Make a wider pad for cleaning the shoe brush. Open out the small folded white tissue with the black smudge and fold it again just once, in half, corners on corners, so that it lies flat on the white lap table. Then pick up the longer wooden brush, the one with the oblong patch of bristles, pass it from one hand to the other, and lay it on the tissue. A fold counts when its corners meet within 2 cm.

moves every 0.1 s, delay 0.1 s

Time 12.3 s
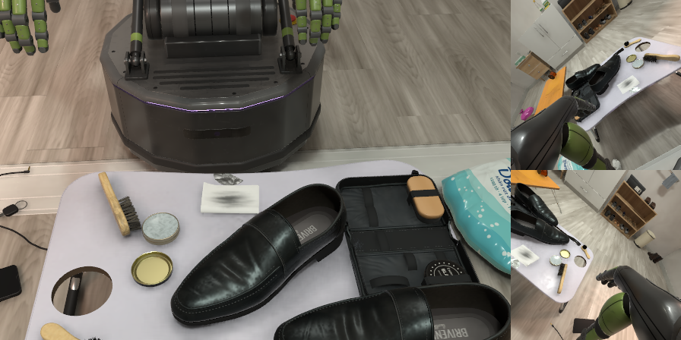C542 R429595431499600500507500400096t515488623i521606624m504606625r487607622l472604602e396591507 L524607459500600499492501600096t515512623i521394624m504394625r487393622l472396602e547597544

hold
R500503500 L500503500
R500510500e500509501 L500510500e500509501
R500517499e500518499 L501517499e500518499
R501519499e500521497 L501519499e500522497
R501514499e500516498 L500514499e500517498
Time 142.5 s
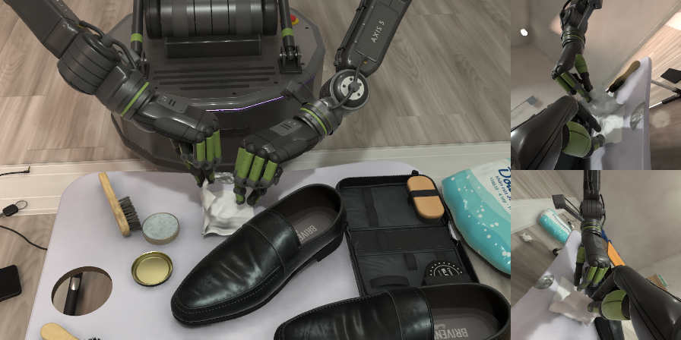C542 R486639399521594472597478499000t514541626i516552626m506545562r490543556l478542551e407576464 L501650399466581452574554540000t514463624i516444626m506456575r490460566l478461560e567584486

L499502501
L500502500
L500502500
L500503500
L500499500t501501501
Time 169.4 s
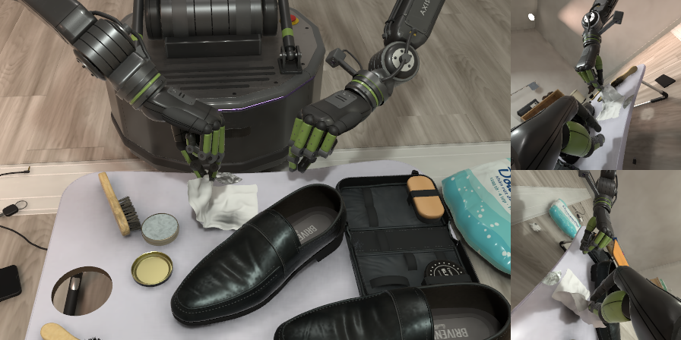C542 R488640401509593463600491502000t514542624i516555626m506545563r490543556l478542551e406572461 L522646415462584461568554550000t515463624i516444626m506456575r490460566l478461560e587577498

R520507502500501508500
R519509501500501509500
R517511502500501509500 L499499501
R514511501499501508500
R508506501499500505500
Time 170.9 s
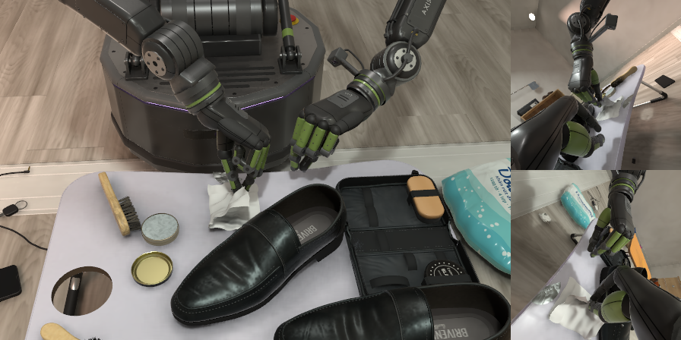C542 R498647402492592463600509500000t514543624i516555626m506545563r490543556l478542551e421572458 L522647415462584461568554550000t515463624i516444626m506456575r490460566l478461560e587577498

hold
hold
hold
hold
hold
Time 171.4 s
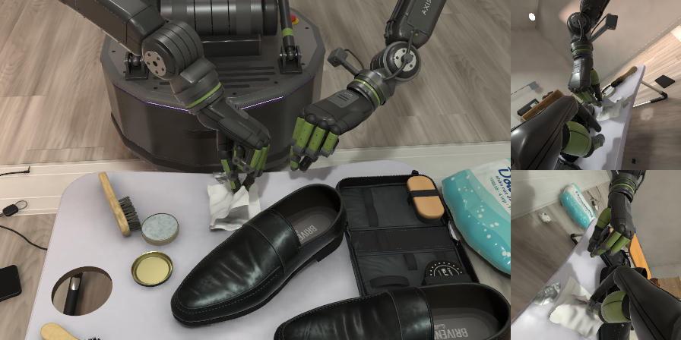C542 R498647402492592463600509500000t514543624i516555626m506545563r490543556l478542551e421572458 L522647415462584461568554550000t515463624i516444626m506456575r490460566l478461560e587577498

hold
hold
hold
hold
hold
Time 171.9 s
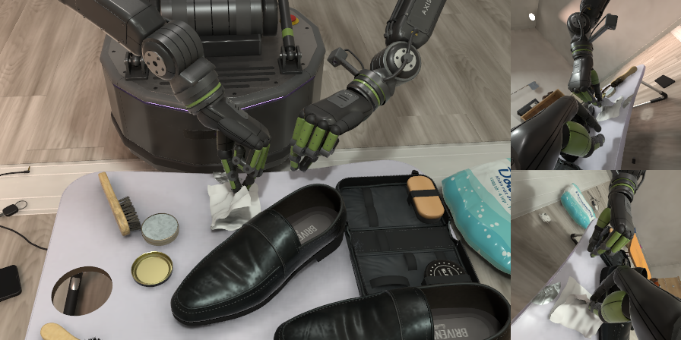C542 R498647402492592463600509500000t514543624i516555626m506545563r490543556l478542551e421571458 L522647415462584461568554550000t515463624i516444626m506456575r490460566l478461560e587577498

hold
hold
hold
hold
hold
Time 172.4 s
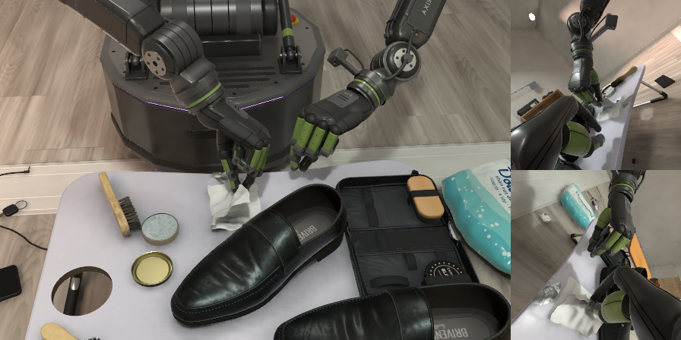C542 R498647402492592463600509500000t514543624i516555626m506545563r490543556l478542551e421571458 L522647415462584461568554550000t515463624i516444626m506456575r490460566l478461560e587577498

hold
hold
hold
hold
hold
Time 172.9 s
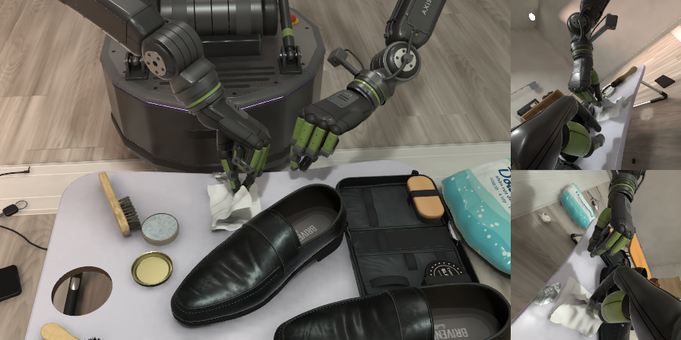C542 R498647402492592463600509500000t514543624i516555626m506545563r490543556l478542551e421571458 L522647415462584461568554550000t515463624i516444626m506456575r490460566l478461560e587577498

hold
hold
hold
hold
hold
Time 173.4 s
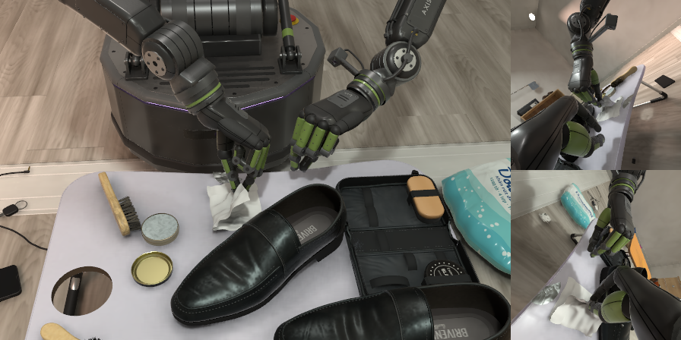C542 R498647402492592463600509500000t514543624i516555626m506545563r490543556l478542551e421571458 L522647415462584461568554550000t515463624i516444626m506456575r490460566l478461560e587577498

hold
hold
hold
hold
hold
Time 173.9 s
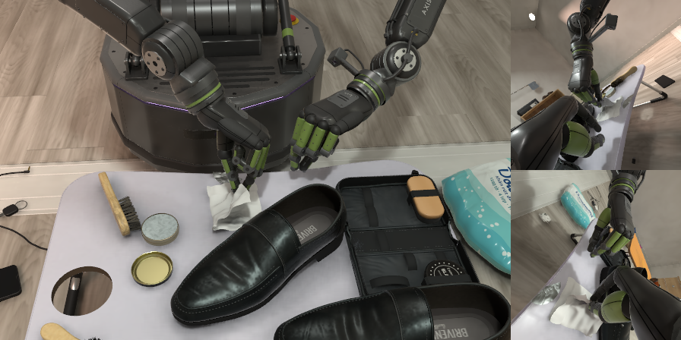C542 R498647402492592463600509500000t514543624i516555626m506545563r490543556l478542551e421571458 L522647415462584461568554550000t515463624i516444626m506456575r490460566l478461560e587577498

hold
hold
hold
hold
hold
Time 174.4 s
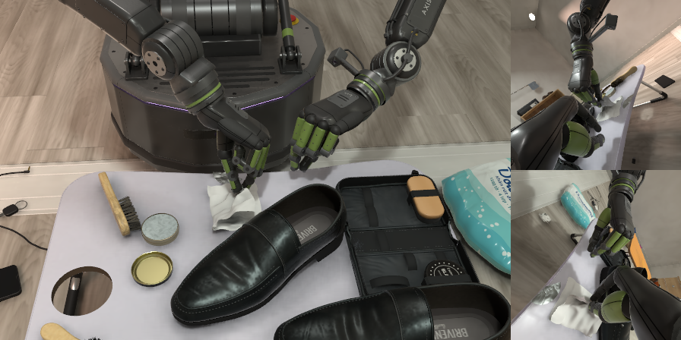C542 R498647402492592463600509500000t514543624i516555626m506545563r490543556l478542551e421571458 L522647415462584461568554550000t515463624i516444626m506456575r490460566l478461560e587577498

hold
hold
hold
hold
hold
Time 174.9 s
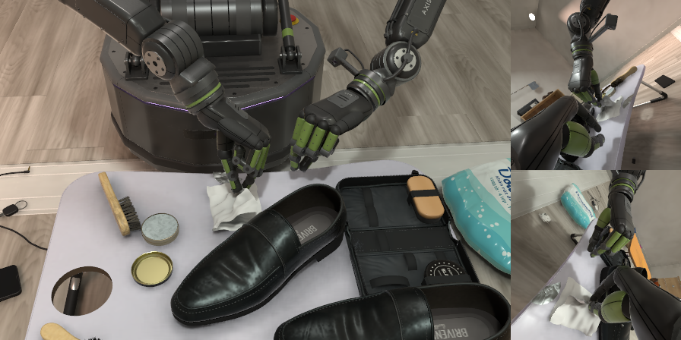C542 R498647402492592463600509500000t514543624i516555626m506545563r490543556l478542551e421571458 L522647415462584461568554550000t515463624i516444626m506456575r490460566l478461560e587577498

hold
hold
hold
hold
hold
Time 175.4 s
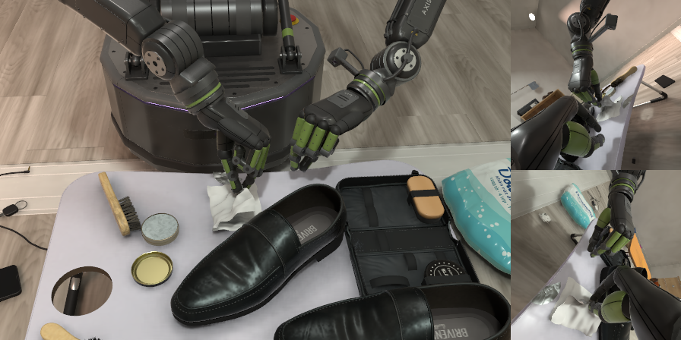C542 R498647402492592463600509500000t514543624i516555626m506545563r490543556l478542551e421571458 L522647415462584461568554550000t515463624i516444626m506456575r490460566l478461560e587577498

hold
hold
hold
hold
hold
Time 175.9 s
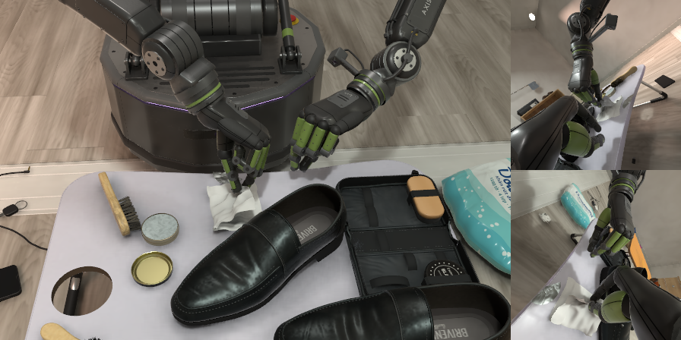C542 R498647402492592463600509500000t514543624i516555626m506545563r490543556l478542551e421571458 L522647415462584461568554550000t515463624i516444626m506456575r490460566l478461560e587577498

hold
hold
hold
hold
hold
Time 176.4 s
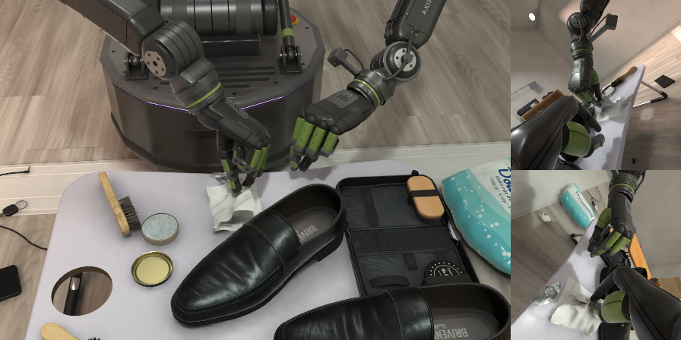C542 R498647402492592463600509500000t514543624i516555626m506545563r490543556l478542551e421571458 L522647415462584461568554550000t515463624i516444626m506456575r490460566l478461560e587577498

hold
hold
R500500501 L501499501
R503503501499499502500 L506499503
R506506502499497504500 L510499506
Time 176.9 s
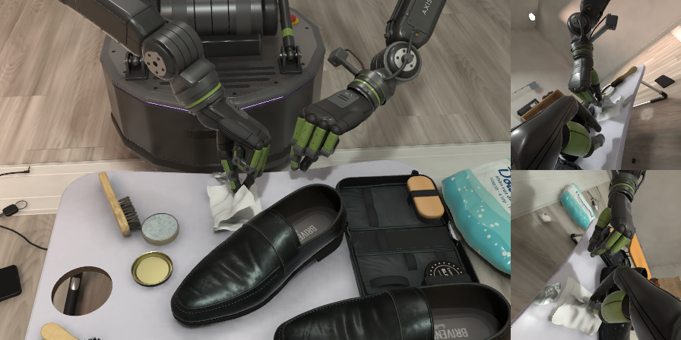C542 R498647402492592463600509500000t514543624i516555626m506545563r490543556l478542551e421572458 L523647415462584461568554550000t515463624i516444626m506456575r490460566l478461560e587577498

R507507502498497504500 L512498507
R507508502498497504500 L510498506
R506509502498497504500 L506499504
R506508502498497504500
R503504501499498503500
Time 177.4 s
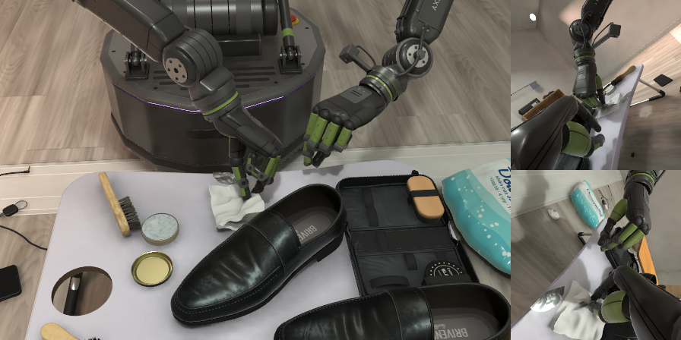C542 R502652403486590459598518506000t514543624i516555626m506545563r490543556l478542551e430572458 L528647418462584461568554550000t515463624i516444626m506456575r490460566l478461560e590576501

L499498500
hold
hold
hold
hold
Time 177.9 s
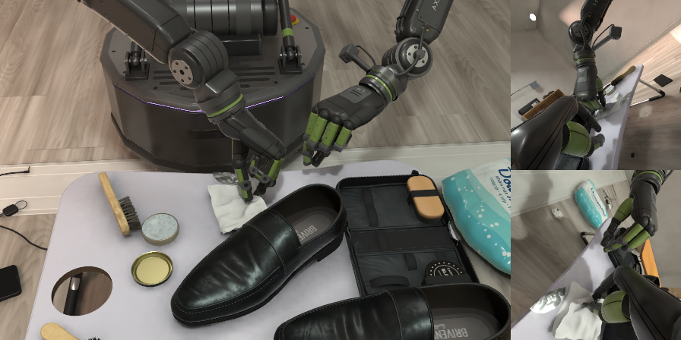C542 R502653403485590459598519507000t514543624i516555626m506545563r490543556l478542551e431572458 L527646418462584461568554550000t515463624i516444626m506456575r490460566l478461560e590576501

R500499500
hold
hold
hold
hold
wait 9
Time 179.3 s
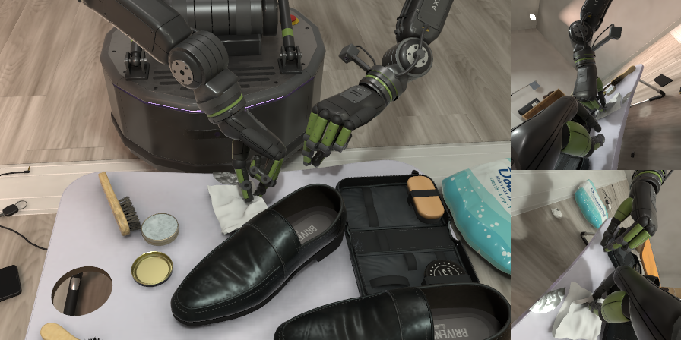C542 R502653403485590459598519507000t514543624i516555626m506545563r490543556l478542551e431572458 L527646418462584461568554550000t515463624i516444626m506456575r490460566l478461560e590576501

hold
hold
hold
hold
hold
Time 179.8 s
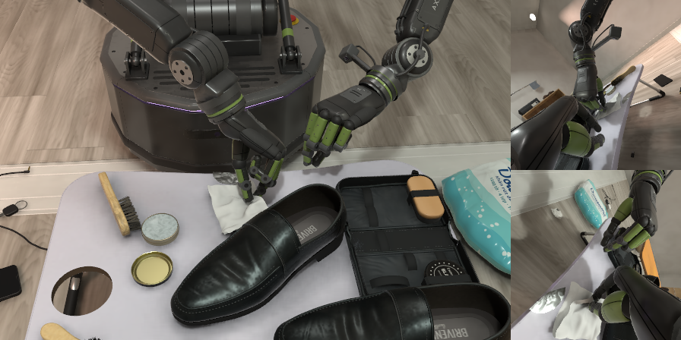C542 R502653403485590459598519507000t514543624i516555626m506545563r490543556l478542551e431572458 L527646418462584461568554550000t515463624i516444626m506456575r490460566l478461560e590576501

hold
hold
hold
hold
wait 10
Rt503515494i503484493
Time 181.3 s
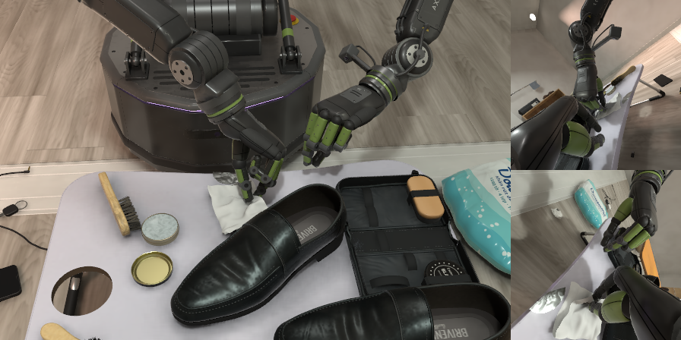C542 R502653403485590459598519507000t514543624i516555626m506545563r490543556l478542551e431572458 L527646418462584461568554550000t515463624i516444626m506456575r490460566l478461560e590576501

Rt502506497i501492497m500498503r500500503l500500502
Rt501495499i499502499m500499508r500497505l501497505
Rt501490500i498506500m500499507r500497508l501498507
Rt502490500i499507500
Rt501493501m500500502r500500504l500500503
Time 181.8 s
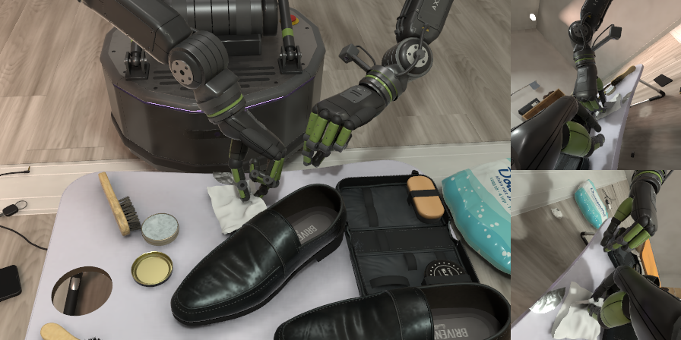C542 R502653403485590459598519507000t515536624i516558625m506544570r490540563l479539557e431572458 L527646418462584461568554550000t515463624i516444626m506456575r490460566l478461560e590576501

Rt500498500m500500502r500500502l500500502
Rm500500502
R502498502t500501500m500500502r500500501
R506497505m500500502
R508494507500500498500
R505488507500501495500
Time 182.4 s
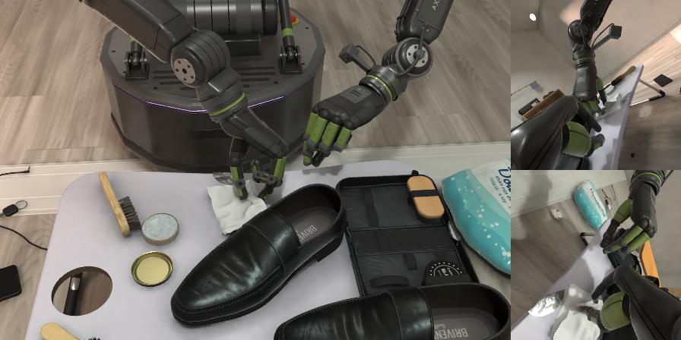C542 R504652404485590459598519507006t515532624i516562625m507544573r490540566l479539560e431572459 L527646418462584461568554550000t515463624i516444626m506456575r490460566l478461560e590576501

R500484505500502492500i500499500
R497483503501502491500
R494484501501501491500
R493485500500501491500
R494488500500501494500
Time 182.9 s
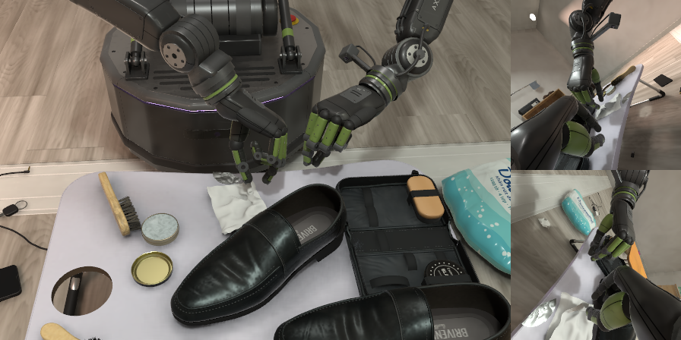C542 R504644406498591460600504504005t515532624i516561625m507544574r490540566l479539560e420573459 L527646418462584461568554550000t515463624i516444626m506456575r490460566l478461560e590576501

hold
R499498500500500499500
hold
hold
R497500497504505495500t500504500i500496500 Lt500505500i499495500
